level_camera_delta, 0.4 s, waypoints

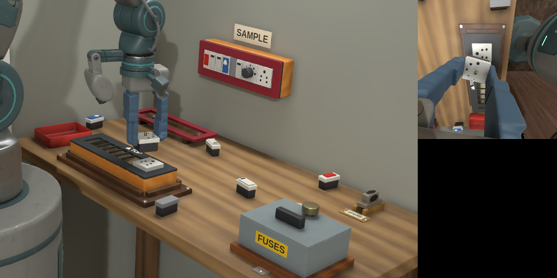R -118 473 1336, 0 100 0, -89 0 -45, 44. Camera 581, 2 33 94, 100 -7 0

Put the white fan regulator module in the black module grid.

R483512507501468501490
